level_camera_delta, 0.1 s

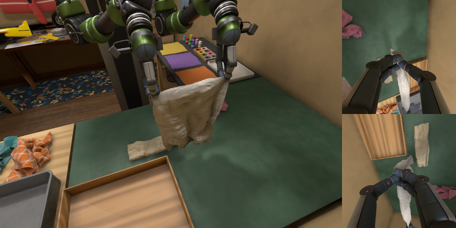R -61 255 356, 10 96 -28, -22 29 93, 0, tips 0 -7 141, 12 -2 145, -12 -4 143. L 162 253 430, 10 95 -28, 7 -29 -95, 0, tips 0 7 144, 12 -2 146, -12 -3 146. Base. Camera 600, -3 70 72, 100 4 0

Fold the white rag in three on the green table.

R497500499500500500500t500517490i500484490m500488492 L497499499500500499500t500475485i500519489m500521488 B500481500
